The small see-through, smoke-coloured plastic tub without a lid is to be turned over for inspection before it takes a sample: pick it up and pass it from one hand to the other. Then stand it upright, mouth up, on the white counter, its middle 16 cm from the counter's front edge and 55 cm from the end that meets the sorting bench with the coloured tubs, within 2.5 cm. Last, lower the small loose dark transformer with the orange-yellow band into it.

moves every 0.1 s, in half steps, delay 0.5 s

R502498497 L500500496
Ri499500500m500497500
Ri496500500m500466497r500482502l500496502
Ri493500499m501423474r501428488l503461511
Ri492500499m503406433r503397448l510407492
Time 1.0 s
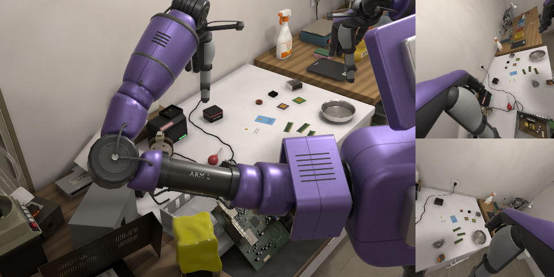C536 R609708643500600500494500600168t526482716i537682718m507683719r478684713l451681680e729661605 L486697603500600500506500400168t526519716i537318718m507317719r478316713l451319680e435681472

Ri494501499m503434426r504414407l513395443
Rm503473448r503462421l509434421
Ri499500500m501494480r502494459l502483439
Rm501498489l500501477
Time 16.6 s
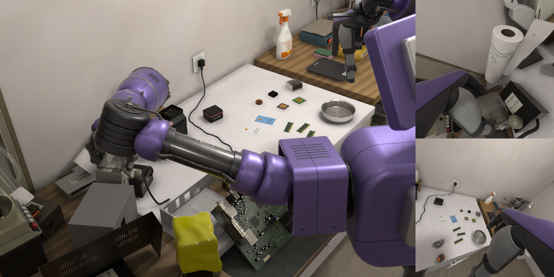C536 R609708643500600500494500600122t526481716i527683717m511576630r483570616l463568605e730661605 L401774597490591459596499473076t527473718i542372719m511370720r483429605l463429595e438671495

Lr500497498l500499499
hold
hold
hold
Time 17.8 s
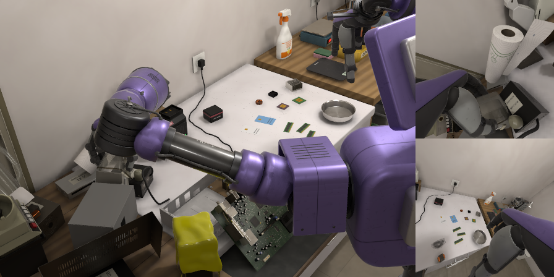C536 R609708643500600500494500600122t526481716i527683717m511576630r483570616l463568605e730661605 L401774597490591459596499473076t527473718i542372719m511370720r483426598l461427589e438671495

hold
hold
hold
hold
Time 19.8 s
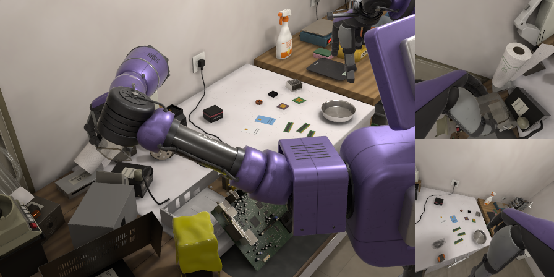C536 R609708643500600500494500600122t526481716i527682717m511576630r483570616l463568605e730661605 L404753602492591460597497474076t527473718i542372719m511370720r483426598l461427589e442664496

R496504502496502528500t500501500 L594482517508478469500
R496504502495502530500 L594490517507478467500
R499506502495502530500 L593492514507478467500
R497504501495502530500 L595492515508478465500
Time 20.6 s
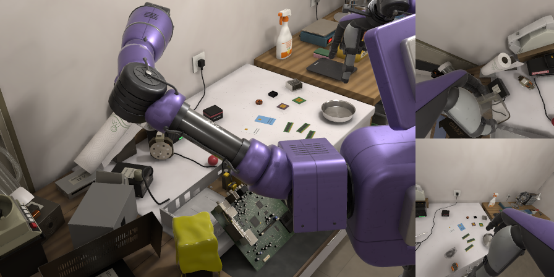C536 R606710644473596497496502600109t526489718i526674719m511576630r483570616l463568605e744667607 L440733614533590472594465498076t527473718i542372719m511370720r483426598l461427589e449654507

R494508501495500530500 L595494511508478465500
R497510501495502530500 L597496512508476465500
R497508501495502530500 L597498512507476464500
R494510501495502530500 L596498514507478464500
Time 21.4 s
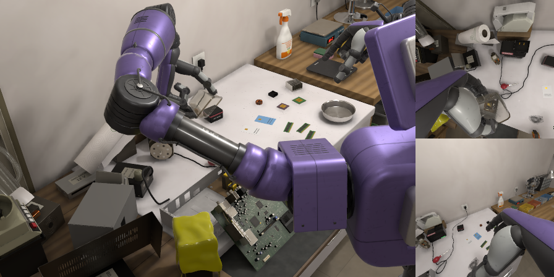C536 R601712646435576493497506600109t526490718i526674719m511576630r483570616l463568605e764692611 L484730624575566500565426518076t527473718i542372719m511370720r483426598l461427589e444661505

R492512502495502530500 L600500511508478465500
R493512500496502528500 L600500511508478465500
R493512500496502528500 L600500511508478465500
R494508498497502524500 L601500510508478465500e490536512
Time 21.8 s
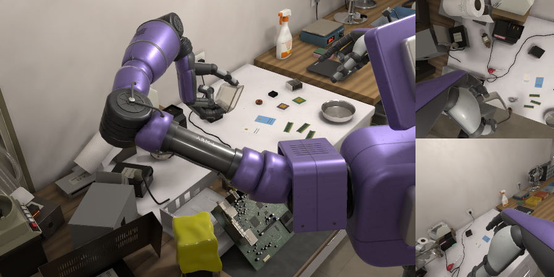C536 R599713647420560492496509600109t526490718i526674719m511576630r483570616l463568605e771707611 L507728629587547516543413523076t527473718i542372719m511370720r483426598l461427589e440669501

R493506500497502519500 L601500510508478465500e493532519
R494504498498502515500 L601500510507476467500
R497504498498502511500 L601500510509478468500
L594500505507480471500
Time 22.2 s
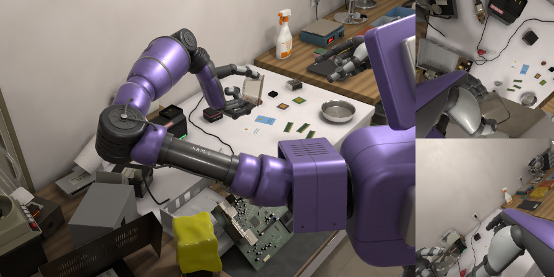C536 R596714647410542491495511599109t526490718i526674719m511576630r483570616l463568605e776723610 L529726634591524533517404522076t527473718i542372719m511370720r483426598l461427589e436678497

L579500503504482474500
L552500500504488483500
R499498494500500500500 L533502497502494489500
L515500495
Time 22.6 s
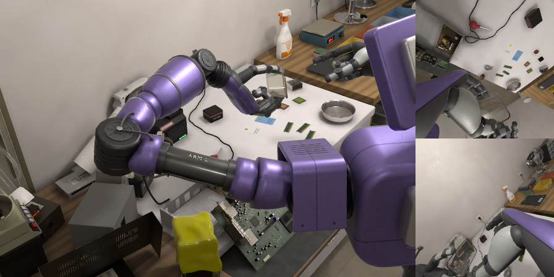C536 R595715648405530492495512599109t526490718i526674719m511576630r483570616l463568605e777735609 L551725639587500549491402517076t527473718i542372719m511370720r483426598l461427589e433686496

L506502494499500497500
hold
hold
R499498497
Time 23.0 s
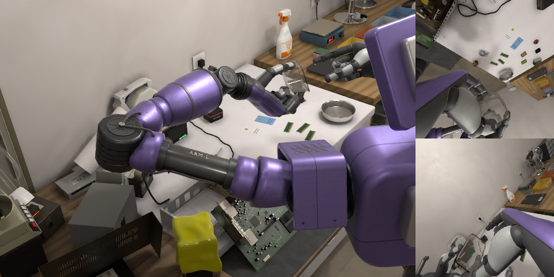C536 R595715648404529492495512599109t526490718i526674719m511576630r483570616l463568605e777737609 L567723642579484559473404510076t527473718i542372719m511370720r483426598l461427589e434686499

hold
hold
hold
R499498494
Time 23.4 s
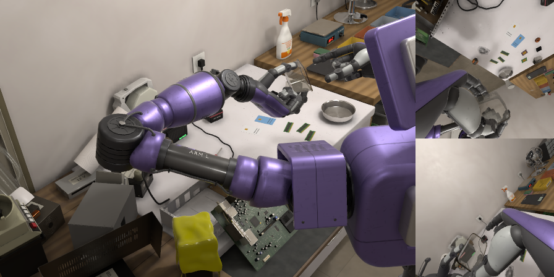C536 R595715648404528492495512599109t526490718i526674719m511576630r483570616l463568605e777738609 L568724643578482560470405510076t527473718i542372719m511370720r483426598l461427589e434686500

R500496493
L499496494
hold
hold
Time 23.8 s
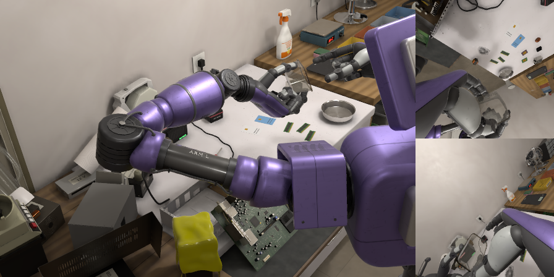C536 R595715648404528492495512599109t526490718i526674719m511576630r483570616l463568605e777738609 L568724643579482559471405510076t527473718i542372719m511370720r483426598l461427589e434686500

hold
R483502496498500499500t500501500i500498500
R467506496498498496500t500505501i500494501m500500498r500501497l500500498
R451508495497498493500t500501500i500498500m501500500r500500499l500500499
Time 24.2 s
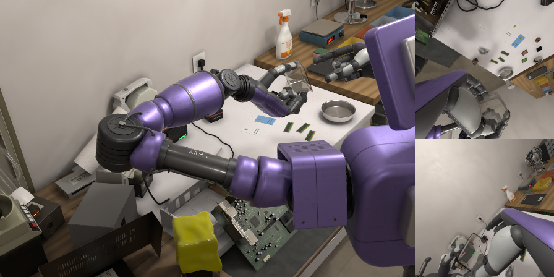C536 R595715648404528492495512599109t526490718i526674719m511576630r483570616l463568605e777737609 L568724642579482559471405510076t527473718i542372719m511370720r483426598l461427589e434686500

R447510494495498492500t500504501i500496501m500500498r500500498l500500498
R449512494t500499500i501500500m500500501r500500501l501500501
R457510494498502496500t500503501i500496501m500500498r500500499l501500499
R459510493t500506501i500494501m500499494r500500495l501501496
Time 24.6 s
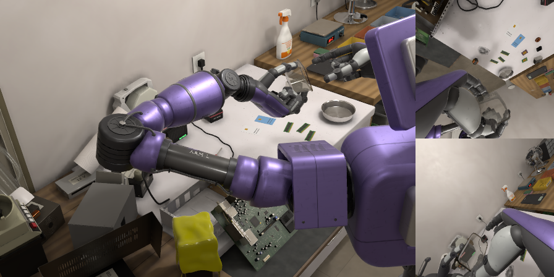C536 R593716648405529492495513599108t526490718i526672719m511576630r483570616l463568605e776737609 L569724642579482559471405510076t527473718i542372719m511370720r483426598l461427589e434686500

R460510491t500508501i500493501
R465512492m500500494r500500495l501501496
R474510493t500494498i500508498m500501506r500500504l500500503
R487504494r500500504l500499503
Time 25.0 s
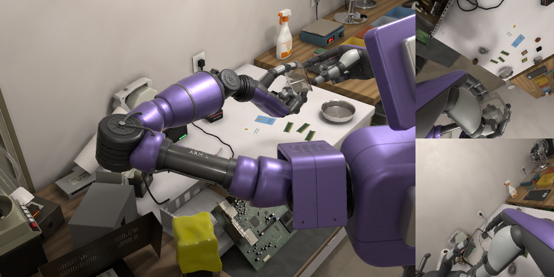C536 R582719647406533489494516599104t526493718i527669720m511576629r483570614l463568604e765735613 L568724642578482559471405510076t527473718i542372719m511370720r483426598l461427589e434686500

hold
R501496498i500502500m500500502r499500503l500499503
Rt500505500i500494500
Rt500506500
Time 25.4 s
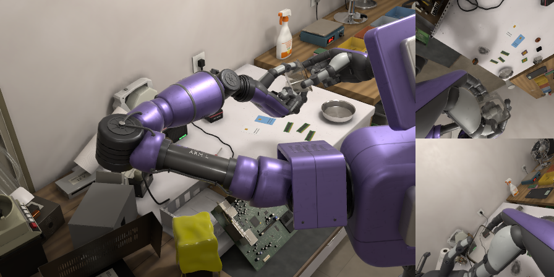C536 R574721646406534489495516598092t526500720i526662721m511576622r483570609l463569599e757735615 L568724642578482559471405510076t527473718i542372719m511370720r483426598l461427589e434686500

Rt500506500i500495500
R500498496t500505500i500494500
Rt500505500i500494500
Rt500505500i500494500
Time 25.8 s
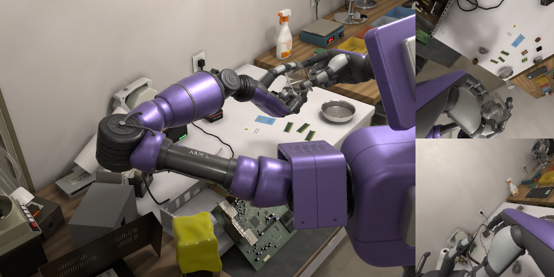C536 R573722646406533490495516599105t526493717i526671719m511576630r483570614l462568604e755736615 L569724642579482559471405510076t527473718i542372719m511370720r483426598l461427589e434686500

Rt500505500i500494500
Rt500505500i500494500
Rt500505500i500494500
Rt500505500i500501500
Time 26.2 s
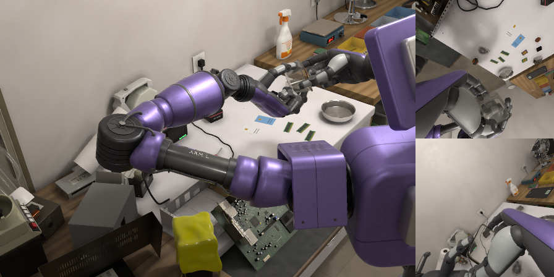C536 R573722646406533490495516599092t527501718i526662719m511576630r482570615l462568605e755736615 L568724642579482559471405510076t527473718i542372719m511370720r483426598l461427589e434686500

Rt500505500i500502500
Rt500505500
Rt500501500i500495500l501500499
Rt500503501i500490501m500500497r500501497l501501497
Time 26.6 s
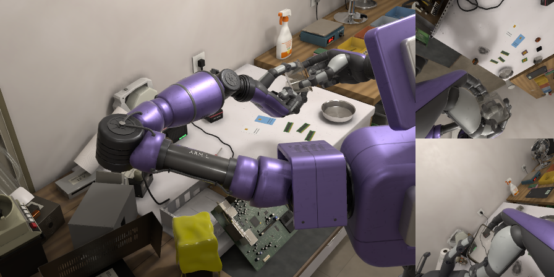C536 R573722646406533490495516599082t527507718i526655719m511576630r482570615l462568605e755736615 L568724642579482559471405510076t527473718i542372719m511370720r483426598l461427589e434686500

Rt500507501i501487501m500499494r500500495l502501495
Rt500508500r500500495
Rt500509500i500491500m500500494r500500495l501501496
Rm500500494r500501495l501501496
Rm500500494r500501495l501501496
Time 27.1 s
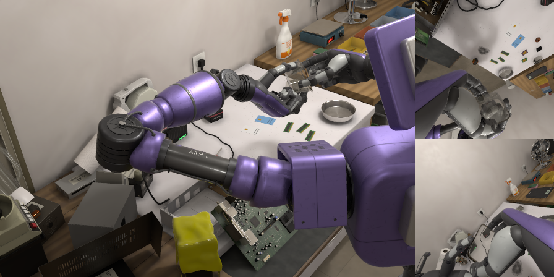C536 R573722646406533490495516599078t527511718i526655719m511576630r482570615l463568604e755736615 L568724642579482559471405510076t526473718i542372719m511370720r483426598l461427589e434686500

Rm500500495r500501495l500501496
Rm500500495r500501495l500501496
Rm500500495r500501495l500501496 Lt501493500i500503500m500504499r499499499
Rm500501495r499501496l500501496 Lt500498500i500501500m500502500r500499500
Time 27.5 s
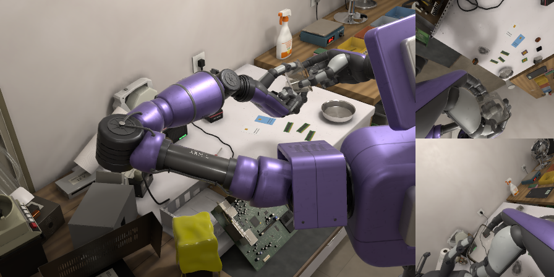C536 R573722646406533490495516599076t527511718i527652719m511576622r483570609l463570598e755736615 L568724642579482559471405510076t526473718i542372719m511370720r483426598l461427589e434686500

Rm500502497r499502497l500501497 Lt500501500i500499500m500499500r500501500
Lt500502500i500498500m500498500r500501500
Rm500502498r500503498l500501499 Lt500503500i500497500m500497500
Lt500504500i500496500m500496500
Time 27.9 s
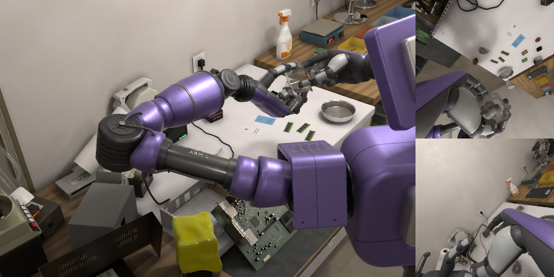C536 R573722646406533490495516599076t526511718i526652719m511576615r483571603l462571593e755736615 L568724642579482559471405510076t526473718i542372719m511370720r483426598l461427589e434686500

Lt500510500i500485500m500486500r500502507l501504504
Lt500506500m500488499r500502506l501502505
Lt500503500m500492499r500502513l501503510
Li500498500
L499498494t500499500r500501508l501501504
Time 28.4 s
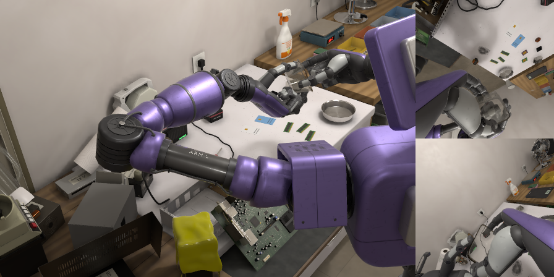C536 R573722646406533490495516599077t526511718i526652719m511578611r482573599l461573590e755736615 L568724642579482559471405510080t526475718i542370720m511367720r483426598l461427589e434686500

Ll501500503
L497498493t500501500i500498500m500498500r500500503l501500503
L485500483t500502500
L469504471m500499500l500500503
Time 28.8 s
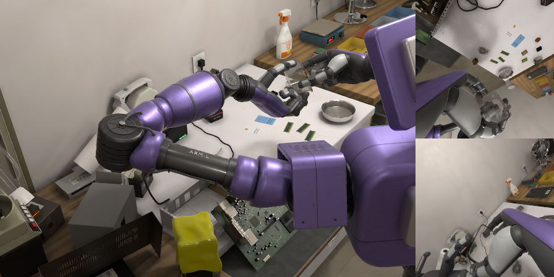C536 R573722646406533490495516599078t526511718i526652719m511579609r483574598l461573589e755736615 L568724642579482559471405510101t526482718i542355720m511354719r483429606l462430595e434686500

L449506458
L440508450500500500500e479588458
L435506449499502502500e483606463
L438506453498504503500
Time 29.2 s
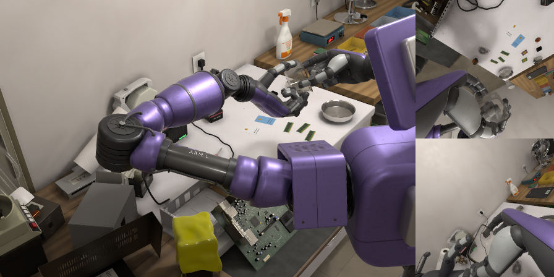C536 R573722646406533490495516599078t526511718i526652719m511579609r483574598l461573589e755736615 L568724642578482559471405510101t526482718i542355720m511354719r483430614l463431602e434686500

L440504457500506504500
L431500463498510511500
L417494471495516518500
R497502498502498497500 L412488482494520525500
